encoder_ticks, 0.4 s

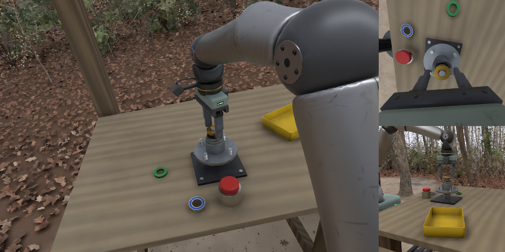R joints -8 23 3 86 -1 71 87, 568 96 145, 0 0 -100, 97 25 0, 60. Torso joints 403. Base. Camera -8 187 539, 84 -3 -54, -12 -98 -13
1953,2310,2078,3024,2036,2856,3035,60,403,0,0,2048

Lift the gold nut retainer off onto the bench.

1953,2310,2078,3024,2036,2856,3034,27,403,0,0,2048
